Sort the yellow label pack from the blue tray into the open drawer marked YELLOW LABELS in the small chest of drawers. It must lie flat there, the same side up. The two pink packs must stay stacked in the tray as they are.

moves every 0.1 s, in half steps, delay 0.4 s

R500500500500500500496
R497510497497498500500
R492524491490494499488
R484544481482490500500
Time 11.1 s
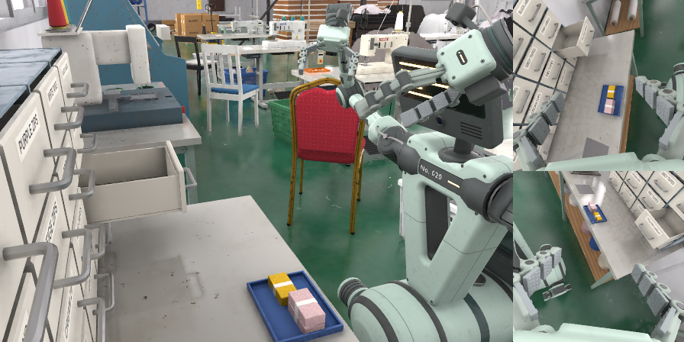C523 R543549521475561425403491525116e581581610 L545542394436561545572529563116e624576342

R478562470476484500481
R476574458476480500500
R473580448476480500484
R471580441480480499500
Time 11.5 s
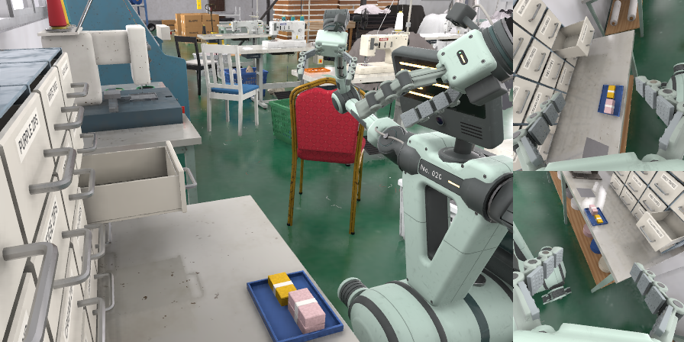C523 R542554519478555419403493521104e573592610 L545542394436561545572529563116e624576342

R469576434486480501483
R470570427493482502500
R471566423497482500492
R471560420502484501500
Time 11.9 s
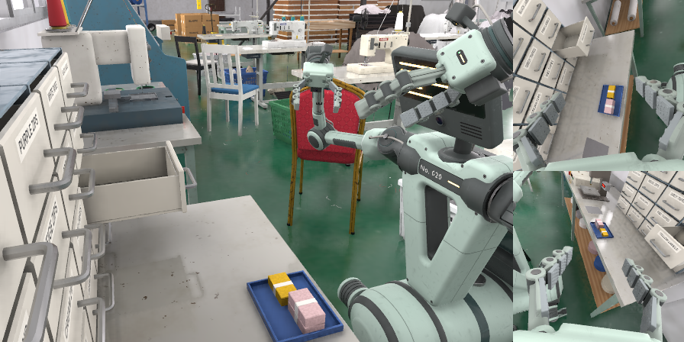C523 R537569509489541409401495509083e557616602 L545542394436561545572529563116e624576342

R471554417506486502500
R469550413510488503500
R469546410514490502496
R470542409517490502500
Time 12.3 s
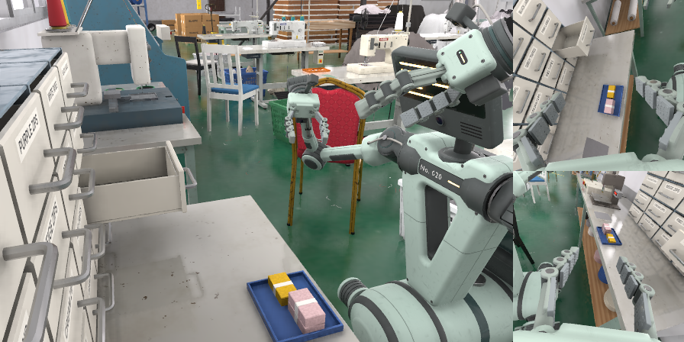C523 R530584493503536407400495495069e551632593 L545542394435562545572529563116e624576342

R470538409519490503500
R470534406522492505500
R471530404525494505496
R471526404527494505500
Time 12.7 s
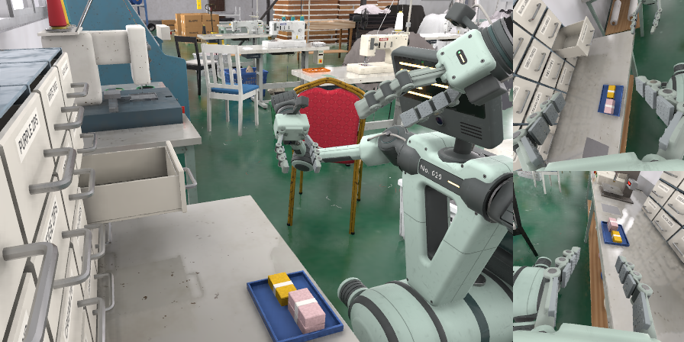C523 R523596470513546412402494483065e536630579 L545542394435562545572529563116e624576342

R470524403529494506500
R471522401530496505500
R471520401532498506496
R472518407532498509500
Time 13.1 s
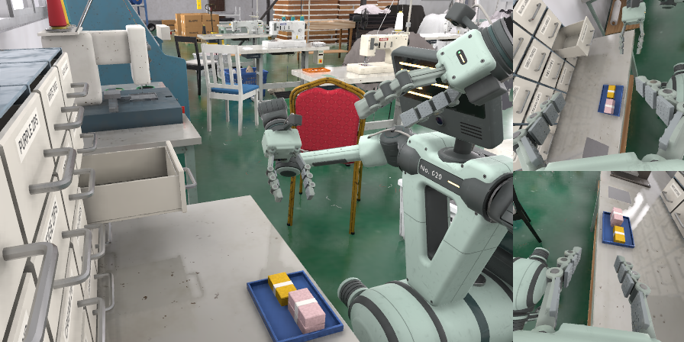C523 R518603449518561423404495474061e521624556 L545542394435562545572529563116e624576342

R474514414530498508500
R478510431525498505500
R484506452517500504500
R488504474510502503500
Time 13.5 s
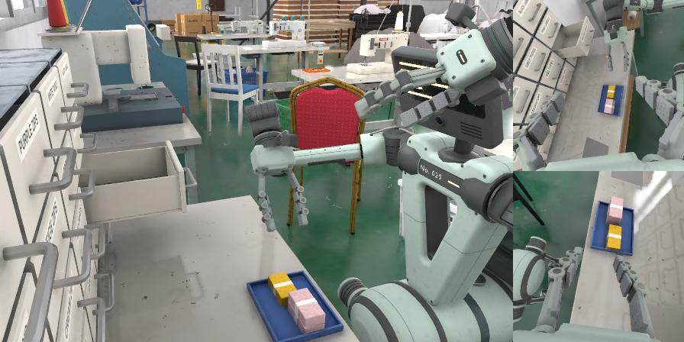C523 R512608427518578440405498469057e514612530 L545542394436562545572529563116e624576342

hold
hold
hold
hold
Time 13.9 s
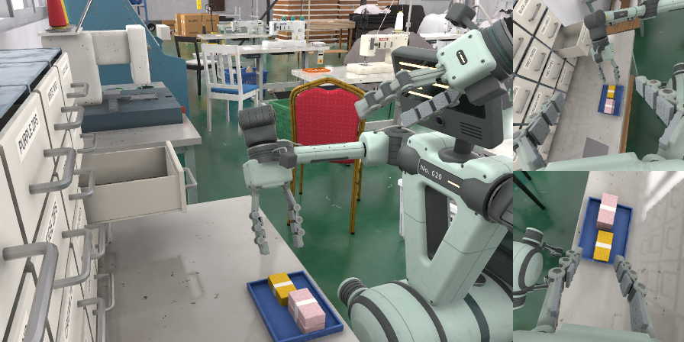C523 R509609415517586453406501467057e514603514 L545542394436562545572529563116e624576342

hold
R497500500
R497500500
hold
R499498502
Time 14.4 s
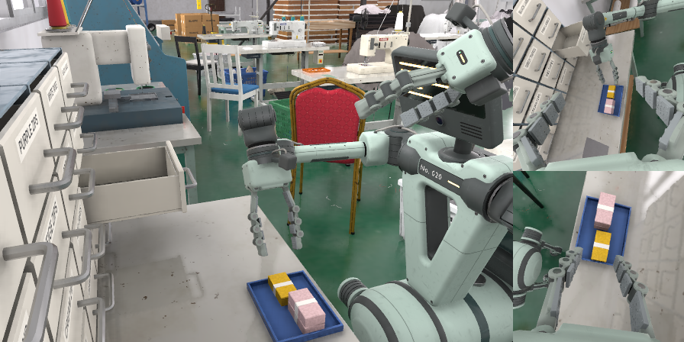C523 R509609415516587453405500467057e514603514 L545542394436561545572529563116e624576342

hold
hold
R500520487
R500540476500498500500e504528483
R503550471e504530483
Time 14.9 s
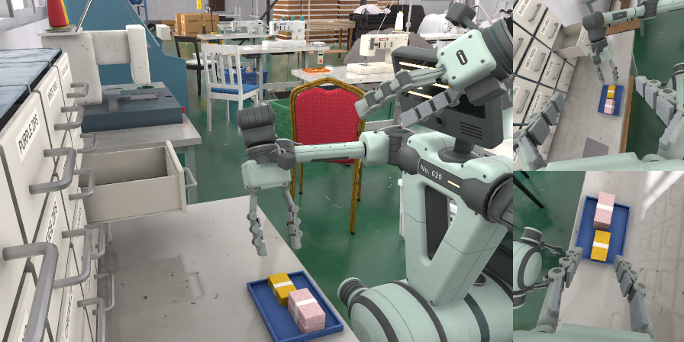C523 R508609416516586453405500468057e514602515 L545542394436561545572529563116e624576342

R507548474e503522487
R507542477e503520490
R507534480500500500460e505522488
R505522488500500500460e502512494
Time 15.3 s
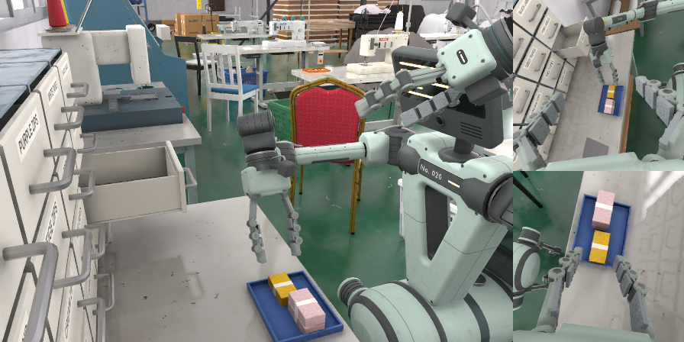C523 R508615412517586453406500467057e514607512 L545542394436561545572529563116e624576342

R501508496499500502460
hold
hold
hold
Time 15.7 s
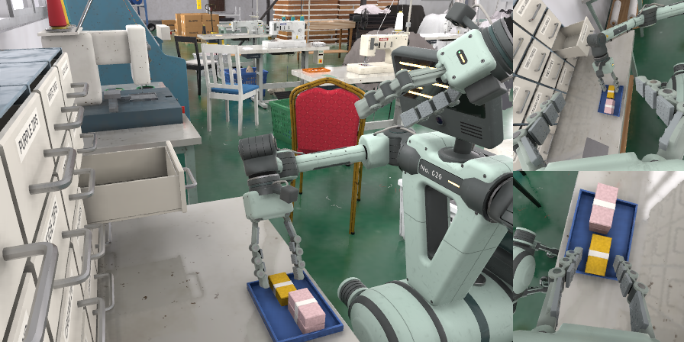C523 R510623408517587453406500467057e515610510 L545542394436561545572529563116e624576342

hold
hold
R500500500501500498460
R500500500500500500460
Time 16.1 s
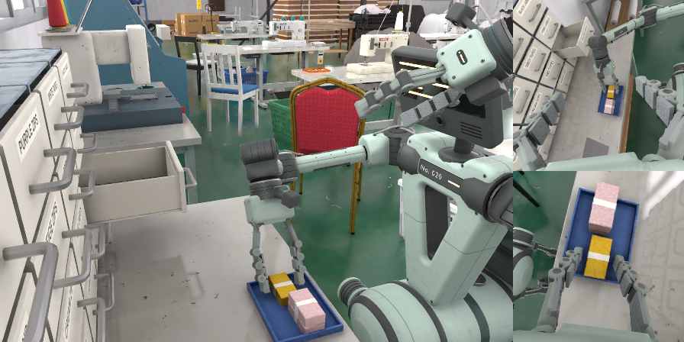C523 R510624407516586453406500467057e515610510 L545542394436561545572529563116e624576342

R500500500500500500490
R500500500500500500490
R500500500500500500490
R500500500500500500490
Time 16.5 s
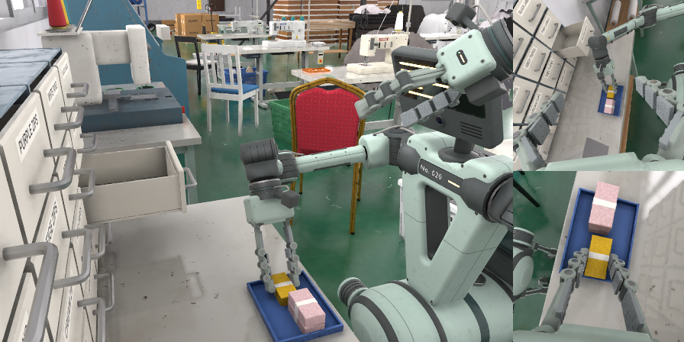C523 R510624407517587453406500467035e515610510 L545542394436561545572529563116e624576342

R500500500500500500490
R503500500
hold
R501500498
